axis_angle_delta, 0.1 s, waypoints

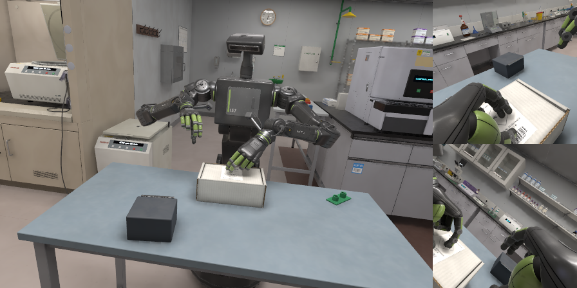R 510 -156 1040, 54 22 -81, 75 30 59, 60, tips 15 9 124, 24 84 126, 6 84 125, -10 40 66, -21 39 60. L 545 -7 952, -4 -51 -86, -95 29 -13, 24, tips 16 -28 124, 24 -66 125, 7 -67 125, -10 -41 66, -21 -39 60. Base. Camera 1467 27 1342, -94 -10 -31, -13 99 7

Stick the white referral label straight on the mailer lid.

right position: 0.0 -0.3 0.0; rotation: 0.10 0.77 0.63 0.5; gripper: 6.0; thumb: 0.0 0.0 0.0; index: 0.0 0.0 0.0; middle: 0.0 0.0 0.0; ring: 0.0 0.0 0.0; little: 0.1 0.0 -0.1
left position: 0.0 0.0 0.5; rotation: 0.33 0.51 0.79 0.6; gripper: 2.4; thumb: -0.2 0.1 0.0; index: 0.0 0.0 0.0; middle: 0.0 0.1 0.0; ring: 0.0 0.0 0.0; little: 0.0 0.0 0.0
base: 0.0 0.0 0.0
